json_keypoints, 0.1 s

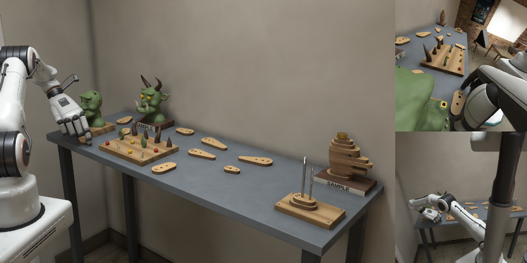R 668 163 882, 19 -16 -97, -59 -80 1, 60, tips 21 10 177, 21 122 178, 9 62 106, -14 57 94, -30 55 84. Base. Camera -757 -810 1513, 89 30 -35, 32 -95 -1
{"arm": {"points": [645.1, 182.2, 998.5, 691.5, 195.7, 881.5, 643.9, 131.2, 882.7], "thumb": [21.1, 10.4, 176.9], "index": [21.2, 121.9, 178.1], "middle": [8.8, 61.9, 105.6], "ring": [-14.2, 57.0, 93.8], "little": [-30.4, 55.3, 84.4]}, "base": [0.0, 0.0, 0.000]}

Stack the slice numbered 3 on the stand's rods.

{"arm": {"points": [645.5, 182.0, 995.3, 691.5, 195.3, 878.2, 643.7, 130.5, 879.7], "thumb": [21.5, 10.9, 177.0], "index": [21.2, 122.1, 178.1], "middle": [8.8, 62.0, 105.1], "ring": [-14.3, 57.4, 93.4], "little": [-30.0, 55.2, 83.8]}, "base": [0.1, -0.1, 0.000]}
